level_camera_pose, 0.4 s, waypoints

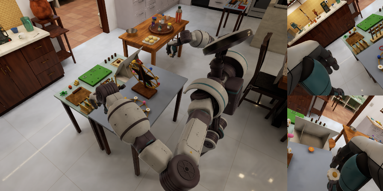R 239 867 1383, -2 100 4, -51 -4 86, 30, tips 21 31 153, 34 81 154, 9 81 154. L -255 753 641, -3 100 2, 78 4 -62, 50, tips 21 -23 153, 34 -93 155, 9 -93 155. Base. Camera 2085, -1 71 70, 100 2 0
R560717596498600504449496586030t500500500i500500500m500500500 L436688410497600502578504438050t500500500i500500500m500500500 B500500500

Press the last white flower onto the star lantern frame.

R560717596498600504449496586014t502519495i498489497m500492497 L436688410497600502578504438051 B491511523
